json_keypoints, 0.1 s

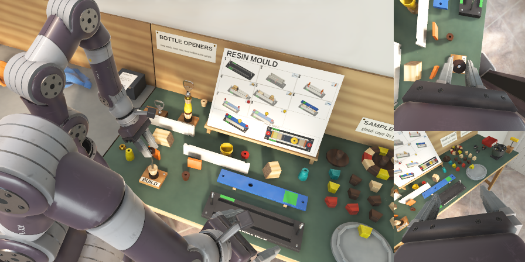R 381 -233 339, 81 18 -55, 24 -97 4, 94. L 281 214 156, 33 -36 -87, -74 -67 0, 31. Base. Camera 144 -449 961, 28 62 -73, 92 -39 2
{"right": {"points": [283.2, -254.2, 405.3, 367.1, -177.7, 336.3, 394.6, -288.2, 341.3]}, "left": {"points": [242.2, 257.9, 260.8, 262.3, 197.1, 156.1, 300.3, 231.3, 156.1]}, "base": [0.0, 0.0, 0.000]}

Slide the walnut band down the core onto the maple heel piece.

{"right": {"points": [283.6, -253.9, 405.2, 367.5, -177.3, 336.2, 394.9, -287.9, 341.2]}, "left": {"points": [241.8, 257.1, 222.3, 265.6, 199.7, 117.6, 296.3, 227.2, 117.6]}}
